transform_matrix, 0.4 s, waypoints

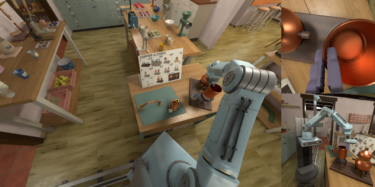R 714 163 963, 37 -33 -87, -67 -74 0, 5. Camera -11 234 1548, 37 38 -84, 72 -70 0
matrix: 0.646 -0.668 0.369 0.714 -0.580 -0.744 -0.332 0.163 0.497 0.000 -0.868 0.963; gripper: 0.005

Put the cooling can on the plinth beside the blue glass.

matrix: 0.655 -0.658 0.373 0.720 -0.570 -0.753 -0.328 0.155 0.496 0.002 -0.868 0.952; gripper: 0.000
